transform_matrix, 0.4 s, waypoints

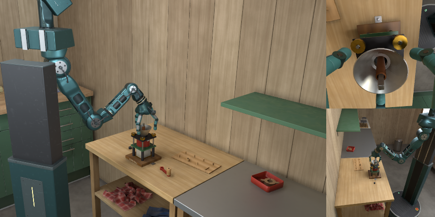R 401 -311 1043, 0 0 -100, -43 90 0, 109, tips 0 -63 153, 54 31 152, -54 31 153. Base. Camera -1236 -938 1766, 90 28 -33, 31 -95 2
matrix: -0.903 -0.430 -0.005 0.401 -0.430 0.903 0.003 -0.311 0.003 0.004 -1.000 1.043; gripper: 0.109; thumb: 0.000 -0.063 0.153; index: 0.054 0.031 0.152; middle: -0.054 0.031 0.153
base: 0.000 0.000 0.000

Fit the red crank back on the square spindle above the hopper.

matrix: -0.903 -0.430 -0.004 0.401 -0.430 0.903 0.002 -0.311 0.003 0.004 -1.000 1.069; gripper: 0.110; thumb: 0.000 -0.064 0.153; middle: -0.055 0.032 0.153
